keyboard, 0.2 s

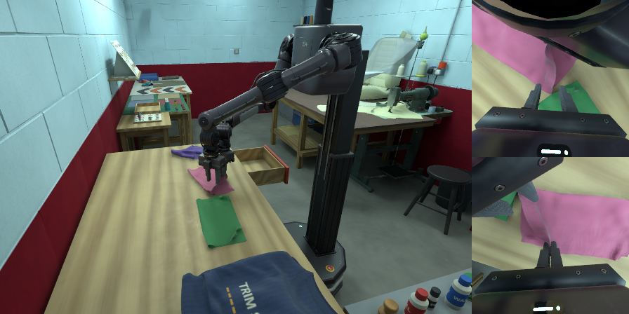R -62 605 1110, -3 100 -8, -66 4 75, 2. L -102 588 1022, 3 100 6, 88 0 -47, 36. Base. Camera 1463, 0 42 91, 100 0 0

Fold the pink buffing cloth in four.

R> a7 r3 w3 k1 l1 x2 L> d5 w2 q8
